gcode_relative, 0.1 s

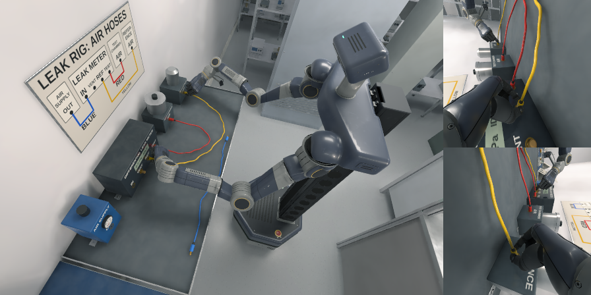R 714 -281 56, 73 2 -68, -2 100 0, 1, tips 15 36 124, 16 59 126, 7 45 63, -10 43 55, -22 42 51. L 715 213 56, 73 -2 -68, 2 100 0, 1, tips 16 -36 124, 17 -59 125, 7 -45 63, -10 -43 56, -22 -42 51. Base. Camera 345 685 943, 7 -58 -81, -97 -24 9

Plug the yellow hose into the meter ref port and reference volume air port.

T1 G91 G1 X0.0 Y0.0 Z0.0 A0.0 B0.0 C0.0 S0.0
T2 G91 G1 X0.0 Y0.0 Z0.0 A0.0 B0.0 C0.0 S0.0
